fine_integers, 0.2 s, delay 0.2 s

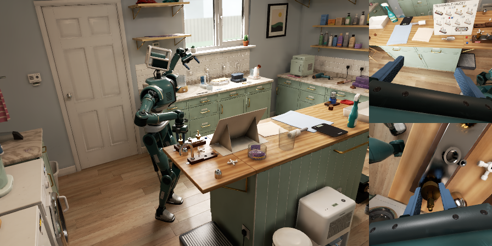R 286 -288 949, 0 1 -100, 100 -7 0, 36. L 204 432 1379, 73 -37 -57, -63 -69 -36, 110. Base. Camera 899 -1941 1811, -30 87 -38, 95 30 -6
28643,-28751,94910,-22898,-21360,-87,3611,20420,43187,137865,24851,-12384,14506,11000,0,0,0

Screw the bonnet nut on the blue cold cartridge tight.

28597,-28874,94910,-29904,-9386,114,2668,20440,43153,137860,24851,-12388,14504,11000,4,-3,1
